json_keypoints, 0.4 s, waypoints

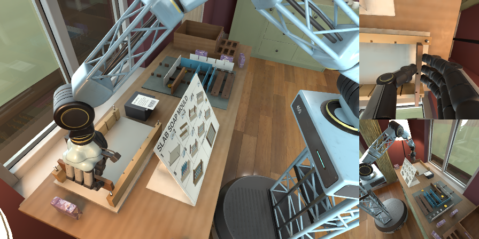R 822 214 128, 4 8 -100, 25 96 9, 6, tips 0 -16 176, 30 13 178, 0 13 178, -30 13 178. Base. Camera 549 500 726, 4 -70 -72, -99 -12 6
{"arm": {"points": [816.9, 203.5, 247.3, 818.4, 201.2, 126.6, 824.8, 226.0, 128.9], "thumb": [0.0, -16.0, 175.8], "index": [30.3, 13.0, 177.9], "middle": [0.0, 13.0, 178.1], "ring": [-30.3, 12.9, 178.2]}, "base": [0.0, 0.0, 0.000]}

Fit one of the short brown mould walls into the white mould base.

{"arm": {"points": [816.4, 203.5, 236.0, 818.7, 203.9, 115.6, 823.7, 223.2, 117.4], "thumb": [0.0, 11.8, 161.4], "index": [30.3, -1.6, 172.0], "middle": [0.0, -2.7, 171.3], "ring": [-30.3, -2.5, 171.5]}}
